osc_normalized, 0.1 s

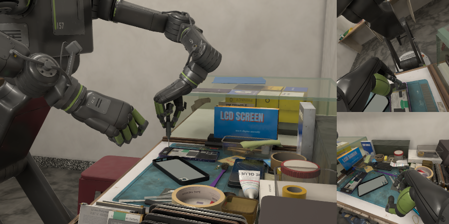R 370 -243 135, 0 65 -76, 100 0 0, 16, tips 17 25 107, 17 69 108, 6 44 74, -10 40 66, -21 39 59. L 368 60 87, -4 6 -100, 95 30 -2, 2, tips 17 -34 124, 16 -56 126, 6 -45 62, -10 -44 56, -20 -38 54. Base. Camera 690 -953 349, -29 93 -21, 95 30 -1

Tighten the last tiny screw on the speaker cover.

[0.000, 0.000, 0.000, 0.000, 0.000, 0.000, 0.66, 0.000, 0.000, 0.000, 0.000, 0.000, 0.000, 0.000, 0.000, 0.000, 0.000, 0.000, 0.000, 0.000, 0.000, 0.000, 0.000, 0.000, 0.000, -0.002, 0.000, -0.110, 1.00, 0.000, 0.000, 0.000, 0.000, 0.000, 0.000, 0.000, 0.000, 0.000, 0.000, 0.000, 0.000, 0.000, 0.000, 0.000, 0.000, 0.000, 0.000]
